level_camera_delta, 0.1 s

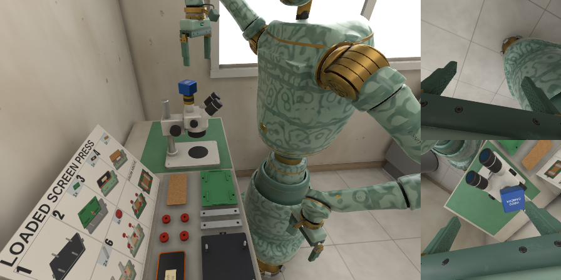R -48 172 750, -1 100 -1, -55 -1 -83, 110. L 310 716 391, 0 100 0, -25 0 97, 110. Base. Camera 1340, -1 57 82, 100 2 0

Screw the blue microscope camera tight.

R504499504501500499500 L500500500 B500500500
